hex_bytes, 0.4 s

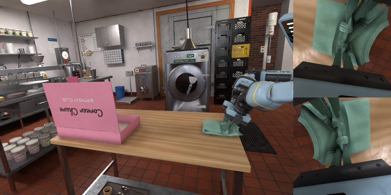R 439 410 912, -46 89 -1, -85 -43 29, 7. L 406 411 817, -36 89 26, 86 43 -27, 8. Base. Camera 436, -2 24 97, 100 7 0

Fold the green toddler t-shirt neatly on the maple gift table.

80B78C7D7800800800F667FA8637CE800800800EE5800800800
